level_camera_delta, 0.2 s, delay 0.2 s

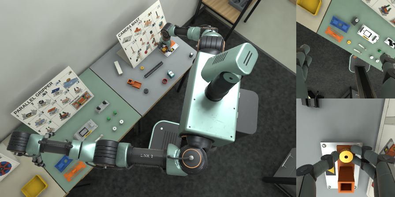R 166 1397 898, 0 100 0, -77 0 64, 20, tips 0 -20 145, 12 18 146, -12 18 146. L -441 1026 107, 0 100 0, 23 0 97, 126, tips 0 75 145, 12 -74 147, -12 -74 147. Base. Camera 1434, 3 94 33, 100 -3 0

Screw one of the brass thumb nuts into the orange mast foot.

R501501501500423500491t500509497i500494498m500493498 L500500500 B500500500
